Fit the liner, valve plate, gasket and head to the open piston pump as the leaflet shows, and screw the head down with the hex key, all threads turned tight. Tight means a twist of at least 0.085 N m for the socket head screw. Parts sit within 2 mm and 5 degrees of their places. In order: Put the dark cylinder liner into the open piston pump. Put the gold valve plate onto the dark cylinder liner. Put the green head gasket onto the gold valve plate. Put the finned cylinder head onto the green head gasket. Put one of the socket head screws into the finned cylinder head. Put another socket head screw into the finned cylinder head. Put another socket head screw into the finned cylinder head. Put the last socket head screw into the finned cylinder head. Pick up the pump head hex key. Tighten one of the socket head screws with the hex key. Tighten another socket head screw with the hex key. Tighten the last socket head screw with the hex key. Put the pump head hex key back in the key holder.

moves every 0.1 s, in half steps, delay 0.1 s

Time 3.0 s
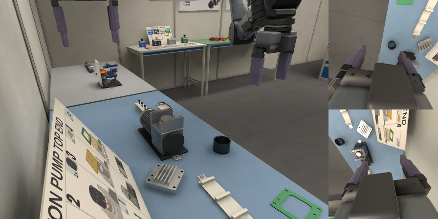C524 R457514370500600500410500455094e404421415 L569546394500600500410500455094e576519479

hold
B500501498
B501503492
B502505483
B504508474
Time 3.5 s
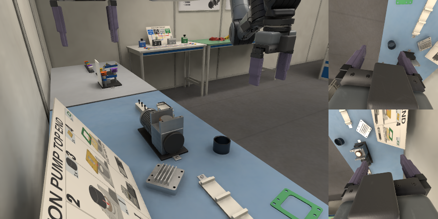C524 R456514371500600500410500457094e404421416 L568546393500600500410500457094e576519479

B505510466
B506513458
B506515451
B507517445
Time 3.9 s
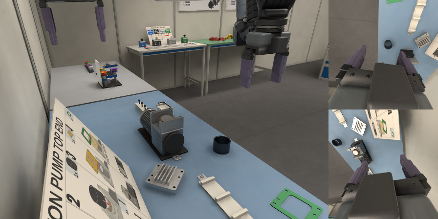C524 R446514379500600500405500467094e400421428 L560546388500600500405500467094e578519473

B509519439
B510521434
B510522429
B511522425
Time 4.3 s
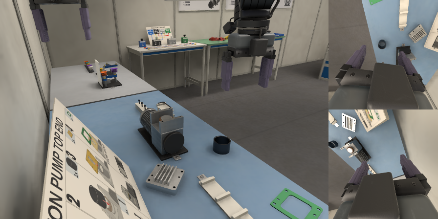C524 R433514394500600500401500486094e397421451 L546546381500600500401500486094e580519462

B512523423
B512524421
B512525419
B512525419
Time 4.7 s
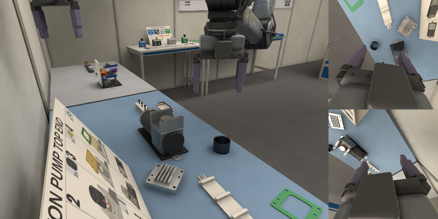C524 R421514413500600500400500507094e398421479 L529546377500600500400500507094e579519447

B512524420
B511524421
B511523424
B511522427
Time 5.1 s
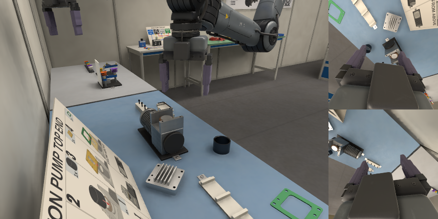C524 R413514442500600500406500534094e407421508 L507546377500600500406500534094e574519432

B510521431
B509520436
B508518442
B507516449
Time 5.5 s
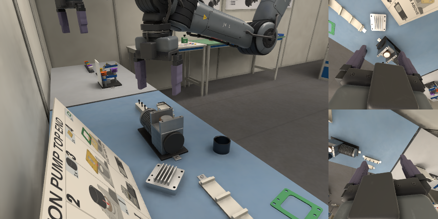C524 R412514464500600500415500553094e421421531 L490546382500600500415500553094e567519421

B506513456
B505511463
B504509470
B503507479
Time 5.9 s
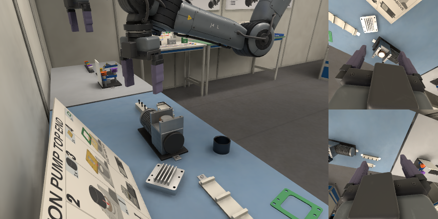C524 R413514478500600500423500563094e432421544 L481546386500600500423500563094e562519415

B502504487
hold
hold
hold
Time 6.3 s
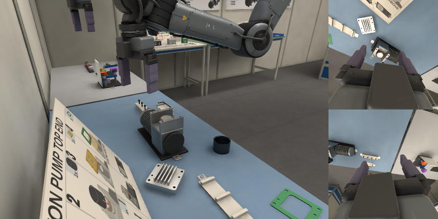C524 R414514481500600500425500566094e436421547 L478546387500600500425500566094e560519413

hold
hold
E508500
E530501
E561501
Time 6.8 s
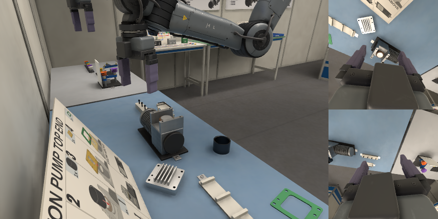C524 R414514481500600500425500566094e435421547 L478546387500600500425500566094e560519413

E594502
E621502
E640503
E648503
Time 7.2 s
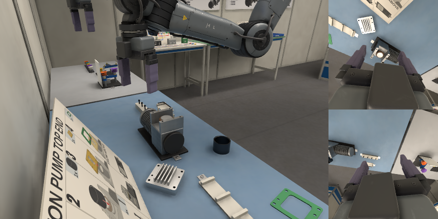C524 R414514481500600500425500566094e436421547 L478546387500600500425500566094e560519413

E645503
E630502
E605502
E572501
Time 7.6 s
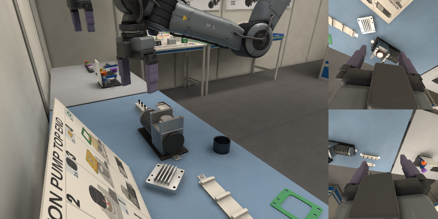C524 R414514481500600500425500566094e436421547 L478546387500600500425500566094e560519413

hold
hold
hold
hold
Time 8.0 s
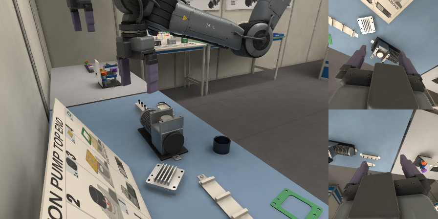C524 R414514481500600500425500566094e436421547 L478546387500600500425500566094e560519413

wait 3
L499498498
L494492495495502504500
L481480487486506508500
L466464477475510513500
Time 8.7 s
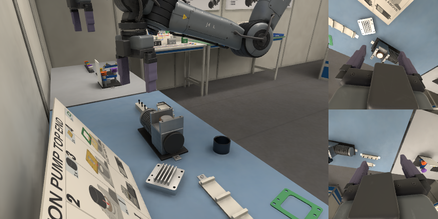C524 R414514481500600500425500566094e436421547 L477544386498600497426501567094e560519412

L451446473467516519500
L438430476459522525500
L428414483452528529500e495478452
L422404497447534533500e497474445
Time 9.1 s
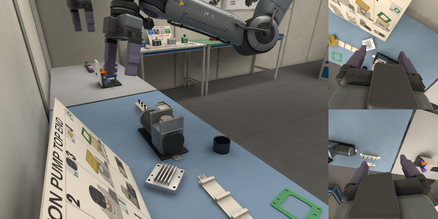C524 R414514481500600500425500566094e436421547 L465531381481594471435510575094e559516405

L421400520447542536500
L424404545449550535500
L434418572452558532500
L454444597455566527500e510446424
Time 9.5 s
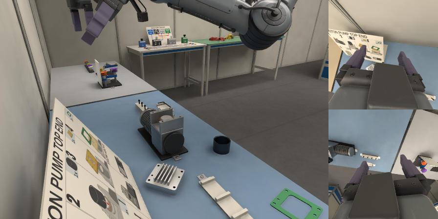C524 R414514481500600500425500566094e436421547 L448510387445568451458529586094e558509391

L481480614460572516500e514438421
L513522617465574503500e519434424
L547564609473574490500e524434431
L581600589481570474500e528432433
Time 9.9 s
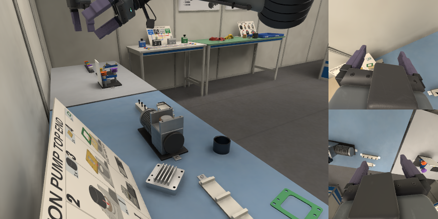C524 R414514481500600500425500566094e435420547 L447509412418550471502552585094e561495374

L616624559486562461500e532430438
L649636529489554451500e536426444
L673636497492542444500e541430451
L687622472494530437500e537432459
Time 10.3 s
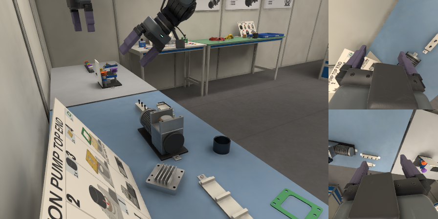C524 R414514481500600500425500566094e436421547 L474536422430572500553551568094e567479360

L694600454496520436500e535432467
L688576443496510439500e535440473
L678554443495504445500e532448479
L657534448495500449500e526456484
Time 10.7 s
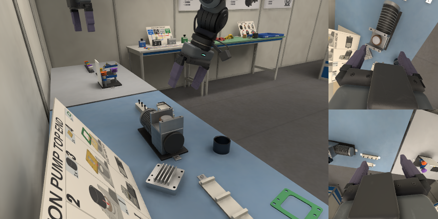C524 R414514481500600500425500566094e436421547 L511554414464593504576527558094e577465352

L632518457497498458500e520462490
L601508466497496468500e514472495
L571502476496498478500e511480495
L538500488498498487500
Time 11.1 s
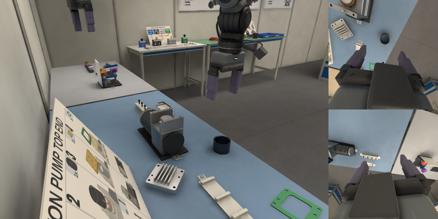C524 R414514481500600500425500566094e435420547 L542559403496600501581503559094e583457349

L514500495
hold
hold
L498512501500500500484
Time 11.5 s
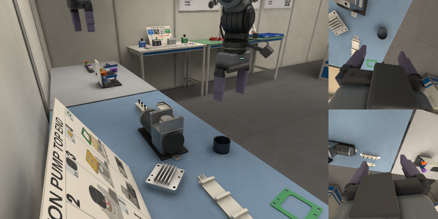C524 R414514481500600500425500566094e436421547 L545559402500600500580500560094e584456349

L498526501
L500546500
L499564498
L500578500502502499500
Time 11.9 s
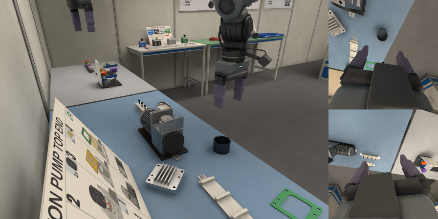C524 R414514481500600500425500566094e436421547 L545567402500600500580500560078e583460350

L500584500e492548513
L499580498
L499568498
L502550499
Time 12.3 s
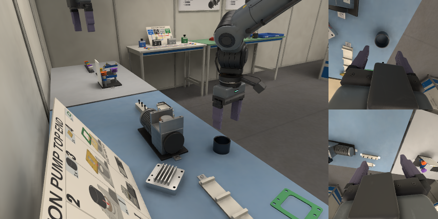C524 R414514481500600500425500566094e436421547 L545583402501600501581499559078e582471352

L502532499e509528509
L499514498e508516504
L500504500e501504502
Le500500500
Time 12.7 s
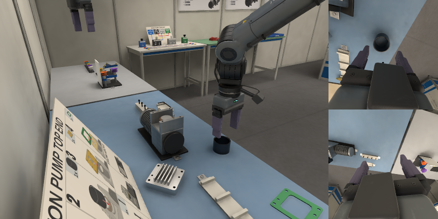C524 R414514481500600500425500566094e436421547 L545591402501600501581499559078e583477354

hold
hold
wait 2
L497512500
L494526502
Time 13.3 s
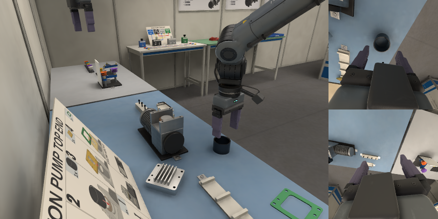C524 R414514481500600500425500566094e436421547 L545591402500600501581499559078e583477354

L492540503
L491548501498500501500
L496546501e502536516
L498538501e515536514
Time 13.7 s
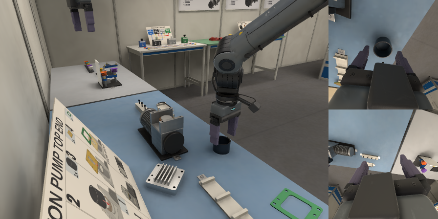C524 R414514481500600500425500566094e436421547 L544599402500600500581500559078e581482357

L502528499e513526511
L500518500
hold
hold
